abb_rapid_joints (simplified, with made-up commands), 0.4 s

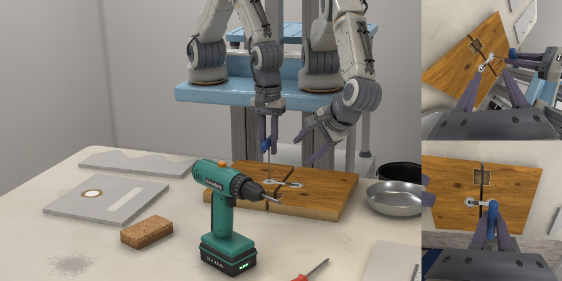R joints -44 36 98 -1 46 -136, 610 133 119, 1 0 -100, 0 -100 0, 17. L joints 24 49 82 25 88 117, 664 244 149, -36 -61 -71, -35 -61 71, 50. Torso joints 746. Camera 1993 623 679, -85 -40 -34, -41 91 -5
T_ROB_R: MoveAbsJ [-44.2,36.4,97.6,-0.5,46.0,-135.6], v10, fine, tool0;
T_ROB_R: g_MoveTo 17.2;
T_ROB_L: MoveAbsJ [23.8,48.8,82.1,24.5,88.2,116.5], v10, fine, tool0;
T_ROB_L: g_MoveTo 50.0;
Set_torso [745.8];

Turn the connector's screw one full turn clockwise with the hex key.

T_ROB_R: MoveAbsJ [-44.1,37.6,97.8,-0.6,44.6,-135.6], v30, fine, tool0;
T_ROB_R: g_MoveTo 0.0;
